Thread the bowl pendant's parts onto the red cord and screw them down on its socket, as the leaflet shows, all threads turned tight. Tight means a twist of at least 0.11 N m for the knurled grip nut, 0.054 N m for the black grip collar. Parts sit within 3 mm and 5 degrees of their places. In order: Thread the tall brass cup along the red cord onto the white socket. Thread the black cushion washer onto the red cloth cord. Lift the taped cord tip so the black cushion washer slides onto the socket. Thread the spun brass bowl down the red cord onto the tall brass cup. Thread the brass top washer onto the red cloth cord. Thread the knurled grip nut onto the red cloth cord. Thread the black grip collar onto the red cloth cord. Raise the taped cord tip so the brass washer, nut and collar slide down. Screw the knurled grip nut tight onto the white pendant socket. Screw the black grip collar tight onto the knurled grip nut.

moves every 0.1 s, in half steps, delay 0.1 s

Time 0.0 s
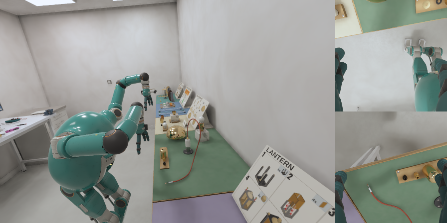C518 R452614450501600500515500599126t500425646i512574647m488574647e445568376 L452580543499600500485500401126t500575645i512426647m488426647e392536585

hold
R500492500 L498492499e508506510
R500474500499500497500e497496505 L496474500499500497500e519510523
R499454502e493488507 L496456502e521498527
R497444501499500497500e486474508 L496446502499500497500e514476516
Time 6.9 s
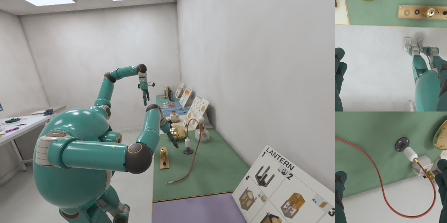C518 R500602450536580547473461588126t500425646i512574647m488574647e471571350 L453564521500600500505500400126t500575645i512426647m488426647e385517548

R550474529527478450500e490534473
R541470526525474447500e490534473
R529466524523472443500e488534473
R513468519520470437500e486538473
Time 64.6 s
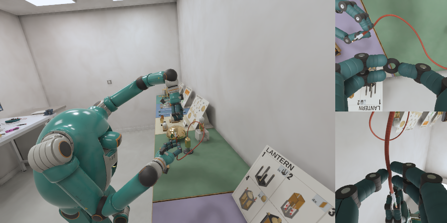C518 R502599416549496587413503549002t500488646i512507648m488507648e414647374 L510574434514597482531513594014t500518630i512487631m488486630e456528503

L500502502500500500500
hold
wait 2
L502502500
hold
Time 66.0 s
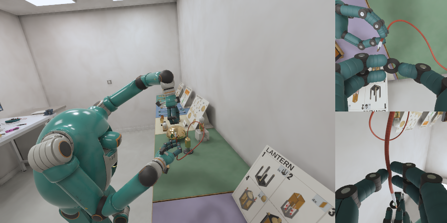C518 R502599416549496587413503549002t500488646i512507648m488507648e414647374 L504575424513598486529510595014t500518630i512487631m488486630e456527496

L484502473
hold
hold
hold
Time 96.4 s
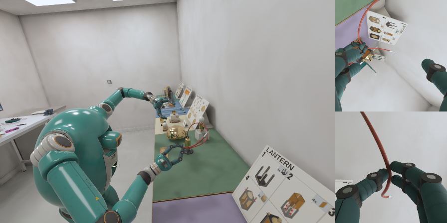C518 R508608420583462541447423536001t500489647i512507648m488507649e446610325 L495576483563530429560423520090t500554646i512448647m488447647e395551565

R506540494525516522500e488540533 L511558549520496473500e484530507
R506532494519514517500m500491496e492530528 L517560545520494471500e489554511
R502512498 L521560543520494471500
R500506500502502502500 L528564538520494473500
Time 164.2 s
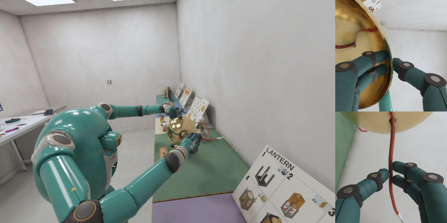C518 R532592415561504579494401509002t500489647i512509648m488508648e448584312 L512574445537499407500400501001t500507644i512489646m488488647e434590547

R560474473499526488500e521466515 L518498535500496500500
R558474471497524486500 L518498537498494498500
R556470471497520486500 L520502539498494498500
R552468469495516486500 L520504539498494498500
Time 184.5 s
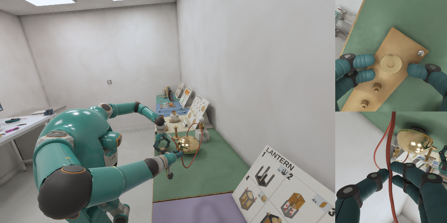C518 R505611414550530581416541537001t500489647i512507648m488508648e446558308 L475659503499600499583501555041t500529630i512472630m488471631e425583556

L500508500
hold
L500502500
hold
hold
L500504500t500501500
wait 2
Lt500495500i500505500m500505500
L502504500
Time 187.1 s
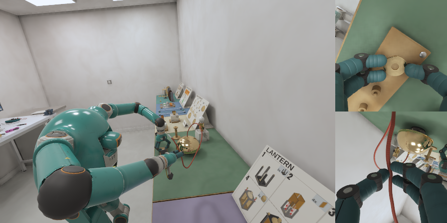C518 R505611414550530581416541537001t500489647i512507648m488508648e446558308 L476660503499600499583501555023t500526629i512486630m488486630e425584555

Lm500505498
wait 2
L498502500
L498500500
L498494500
L498486500
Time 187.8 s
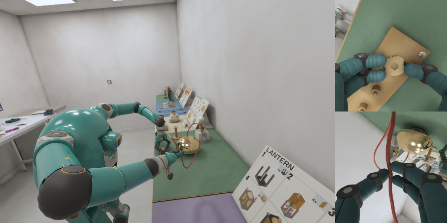C518 R505611414550530581416541537001t500489647i512507648m488508648e446558308 L476660503499600499583501555023t500525630i512486631m488486631e425584555

L500480500
L500482500
L500482500
L502482500
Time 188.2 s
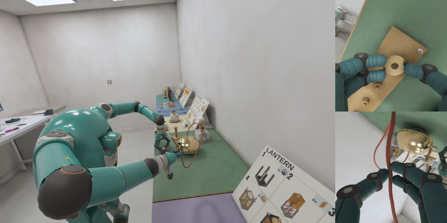C518 R505611414550530581416541536001t500489647i512507648m488508648e446558308 L475657503499600499583501555022t500525630i512486631m488486631e425582556

hold
hold
hold
R498500500504500508500 L500476494
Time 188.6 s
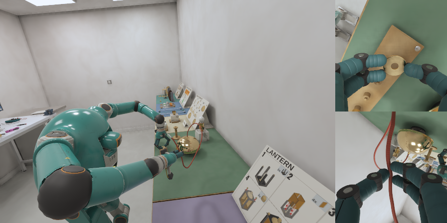C518 R505611414550530581416541537001t500489647i512507648m488508648e446558308 L476655503499600499583501555022t500525630i512486631m488486631e425581556

R496500500507500516500 L501450488e506472498
R494500500507502518500 L505440482
R494502500507502518500 L507440478500498500500
R494504502507500518500 L514438467498492500500
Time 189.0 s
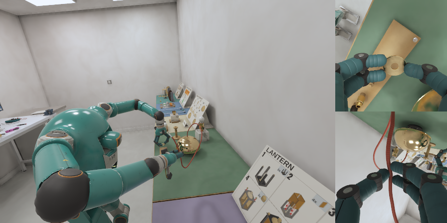C518 R504610414548531582413532539001t500489647i512507648m488508648e445559307 L476646500500600499583501555022t500525630i512486631m488486631e426576556

R496500500507502518500 L525430455498484498500
R496500498507502518500 L531426448496480498500
R496500500507500518500 L534426442496480496500
R496500500507500518500 L536426440496482496500
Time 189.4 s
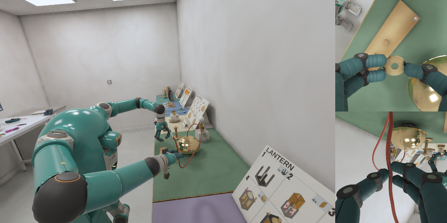C518 R503611414544534583410517541001t500489647i512507648m488508648e444561306 L481631491501600498577501563022t500525630i512486631m488486631e433573551

R494500502507502518500 L536424440496480496500
R494502500507502518500 L536424440496480498500
R494502500507500518500 L534426440496482498500
R494500500507500518500 L534424440494482496500
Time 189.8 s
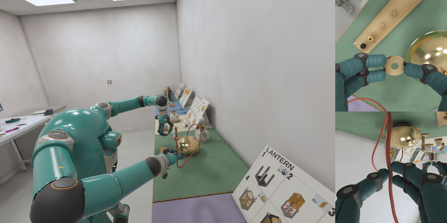C518 R501611415540535585409502542001t500489647i512507648m488508648e443563305 L488614478504600496567500574022t500525630i512486631m488486631e444568542

R496500500507500518500 L536424442496480496500
R498500500 L536426442496480496500
R498500500502500504500 L534426440496480496500t500494497m500504499e533452444
L534428440496480496500e525436445
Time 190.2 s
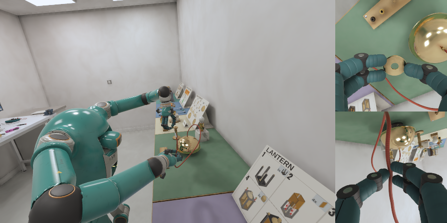C518 R500611414536536586410489542001t500489647i512507648m488508648e442566304 L496597465508599493556501583022t500525630i512486631m488486631e453561530

L532432440496482496500e521440443
L530438442496482496500
L528448440496480496500
L526456437496482496500
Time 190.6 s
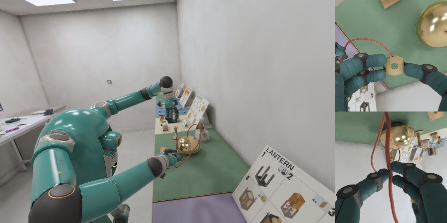C518 R500611414536536586410489542001t500489647i512507648m488508648e442566304 L503582452511599492543502590022t500525630i512486631m488486631e459549517

L524464435496486496500
L522472435496486496500
L518480441496488496500
L510488463498492498500
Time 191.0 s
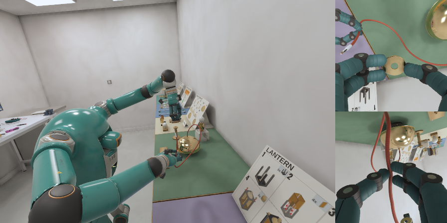C518 R500611414536536586410489542001t500489647i512507648m488508648e442566304 L508574438515599491531504595022t500525630i512486631m488486631e462543502

hold
R500500502 L500500500500500498500
hold
hold
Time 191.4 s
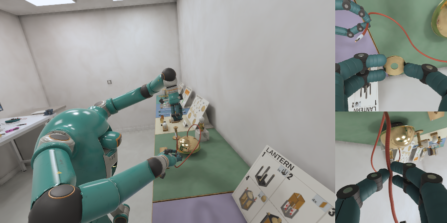C518 R500611414536536586410489542001t500489647i512507648m488508648e442566304 L510573433516598491528504596022t500525630i512486631m488486631e462542497

hold
L484508473498500500500
L469516446496502500500
L462520434496502500500
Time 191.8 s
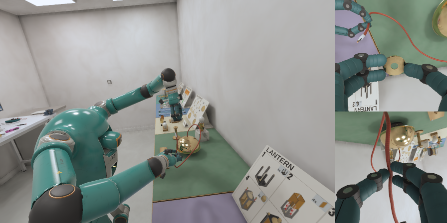C518 R500611415536536586410489542001t500489647i512507648m488508648e442566304 L508573431517598491528504596022t500525630i512486631m488486631e463542497

L466518438496500500500
L478510463
L493502490498500500500
L500500500
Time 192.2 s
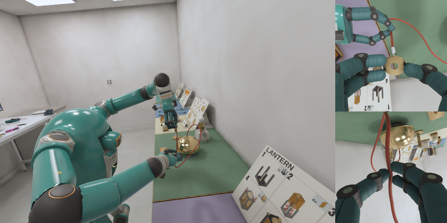C518 R500611414536536586410489542001t500489647i512507648m488508648e442566304 L501577419517598489529506596022t500525630i512486631m488486631e463543491

hold
hold
hold
L498510502494502502500
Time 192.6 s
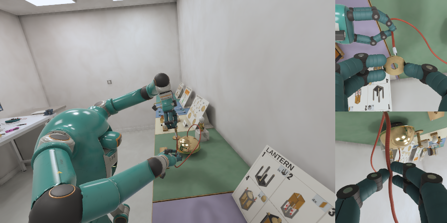C518 R500611415536536586410489542001t500489647i512507648m488508648e442566304 L501577419517598488529507596022t500525630i512486631m488486631e463544491

L498520504490502505500
L500524504492502504500
L502524498
L502526496
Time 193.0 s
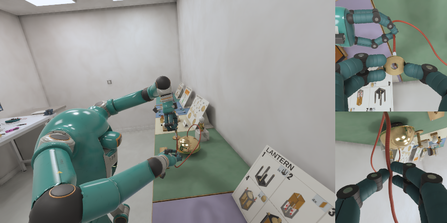C518 R500611415535536586410489542001t500489647i512507648m488508648e442566304 L501581419515597482530513595022t500525630i512486631m488486631e464547494

L504530496
L504532496
L504536494
L504538494
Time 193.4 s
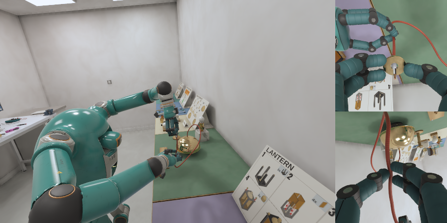C518 R500611415536536586410489542001t500489647i512507648m488508648e442566304 L502588418515597482530513595022t500525630i512486631m488486631e465550495

L504540494500500502500
L504548492500500508500
L502558492499502516500
L498558492499504520500
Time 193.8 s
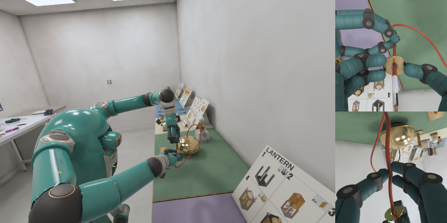C518 R500611415536536586410489542001t500489647i512507648m488508648e442566304 L503598417510598482530514594022t500525630i512486631m488486631e466556494

L496552492499504520500t500495498i500503498m500503498
L496530496499502512500t500498499i500501499m500501499
Lt500501500i500499500m500499500
Lt500503500i500497501m500498500
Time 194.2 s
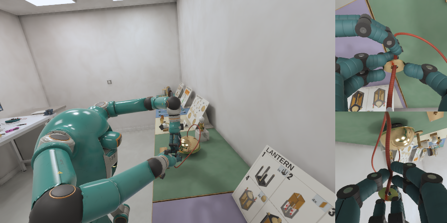C518 R500612415535536586410488542001t500489647i512508648m488507648e442566304 L502606415499598482530518594022t500525630i512487631m488485632e466562490

L500502500t500504500i500495501m500497500
Lt500508501i500487500m500488500
Lt500505499i500487499m500488499
Lt500501500i500490499
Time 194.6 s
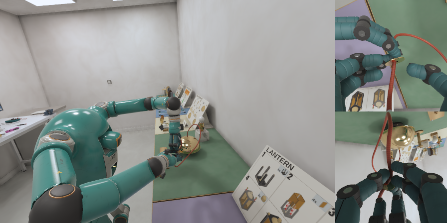C518 R500611414536536586410488542001t500489647i512508648m488506648e442566304 L502606415499598482530518594035t500530630i512479631m488479632e466562490

hold
Lt500498500
hold
Lt500499500
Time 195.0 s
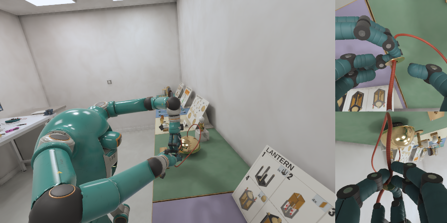C518 R500611415536536586410488542001t500489647i512508648m488506648e442566304 L502606415499598482530518594041t500530630i512472631m488472631e466562490

Lt500499500
L500496500
L500470504
L499442510
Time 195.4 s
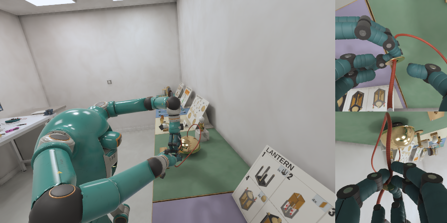C518 R500611415535536586410488542000t500489647i512508648m488506648e442566304 L502605415499598482530518594040t500529630i512472631m488472631e466562490

L497430512
Rt500508497i500494498m500495498 L497426512
Rm500496498 L497428512
L499428514
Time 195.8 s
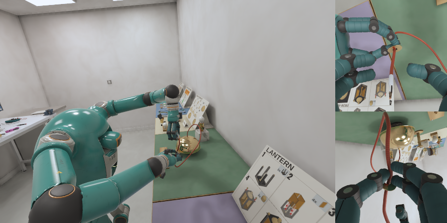C518 R500611415536536586410489542001t500489647i512507648m488507648e442566304 L501590418499598482530518594040t500529630i512472631m488472631e466554491

L497438520
L490450529
L483470547
L476488565e486486567
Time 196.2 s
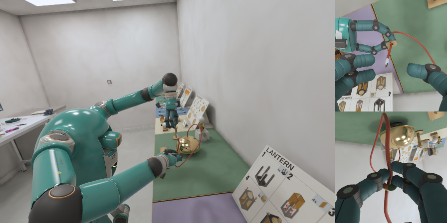C518 R500611414536536586410489542001t500489647i512507648m488507647e442566304 L500577423499598482530518594040t500529630i512472631m488472631e464547493

L469504578e481494585
L467512580
L479512551
L495502516
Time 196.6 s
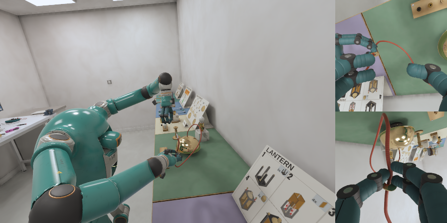C518 R500612415535536586410489542001t500489647i512507648m488507647e442566304 L494578440499598481530518594040t500529630i512472631m488472631e460546510

L500500500502500502500
hold
hold
hold
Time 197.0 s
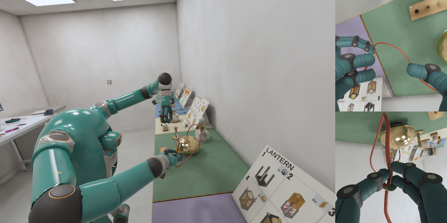C518 R500611414536536586410489542001t500489647i512507648m488507647e442566304 L494578440498598482530518594040t500529630i512472631m488472631e460547512

hold
Lt500502502i500498502m500499502
Lt500509509i500489510m500489510
Lt500524516i500472516m500472516
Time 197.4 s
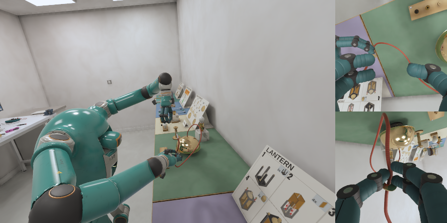C518 R500611414536536586410489542001t500489647i512507648m488507647e442566304 L494578440498598482530518594042t500530631i512471632m488471632e460546512

Lt500537514i500465514m500465514
Lt500536507i500470507m500470507
hold
Lt500511499i500490500m500490500
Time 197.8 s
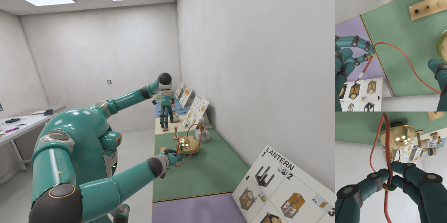C518 R500611415536536586410489542001t500489647i512507648m488507647e442566304 L494578440498598482530518594117t500568647i512434647m488434647e460546512

Li500494499m500494499
hold
L495518510500506496500t500489500i500509500m500509500
L484552527500518492500t500488500i500512500m500512500
L475578543501526490500t500489500i500512500m500511500
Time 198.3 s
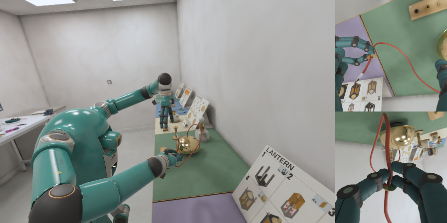C518 R500611414536536586410489542001t500489647i512507648m488507647e442566304 L493580441499598482532517593126t500573646i512428647m488428647e460547513

L473584546501528488500t500492499i500510499m500510499
L473582544501528488500t500494500i500511500m500510500
Rm500495498 L473582544501530488500t500494500i500511500m500511500
L473582544501530488500t500494500i500512500m500512500
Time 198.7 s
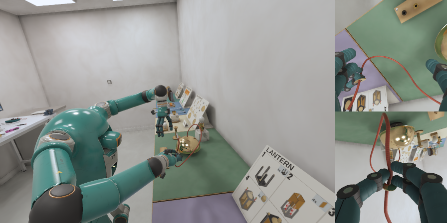C518 R500611415535536586410489542001t500489647i512507648m488507647e442566304 L488597450504598482551513585099t500559646i512444647m488443647e455557527

L473584544501528488500t500493500i500512500m500511500
L473582544501528488500t500492500i500512500m500511500
L473582546501530488500t500492500i500512500m500512500
L475582543501530488500t500492500i500512500m500512500
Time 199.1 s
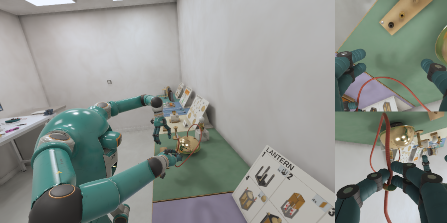C518 R500611415535536586410489542001t500489647i512507648m488507647e442566304 L482615460509598481570507571078t500552646i512457647m488456647e447567539

Rt500509496i500494497 L478578537501528488500t500491500i500512500m500512500
L482574531501522490500t500491500i500512500m500512500
L489564519t500491500i500511500m500512500
L493558510t500489500i500505500m500506500
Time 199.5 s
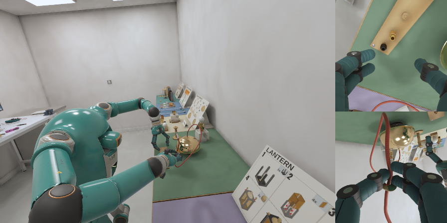C518 R500611415535536586410489542001t500489647i512507648m488507647e442566304 L478633468514597479583500556055t500542646i512471647m488470647e437574548

L498554504500500500500t500488500i500505500m500506500
Ri500493497m500494497 L500540502t500487500
L500518500t500498499m500503499
Rt500509496 L500504500t500496499i500505499m500505499
